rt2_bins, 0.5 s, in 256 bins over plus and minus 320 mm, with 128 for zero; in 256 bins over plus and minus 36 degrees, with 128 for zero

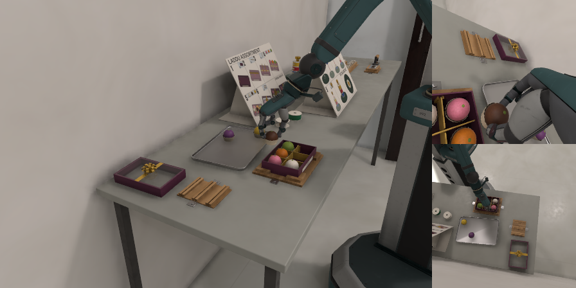R 503 -328 106, -3 -5 -100, 83 -56 0, 20, tips 15 22 124, 15 70 125, 7 44 63. Base. Camera 1255 293 548, -58 -69 -44, -76 65 -3

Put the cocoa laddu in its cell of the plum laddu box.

0 111 155 118 129 128 140 242 128 128 128 128 128 128 128 128 128 128 128 128
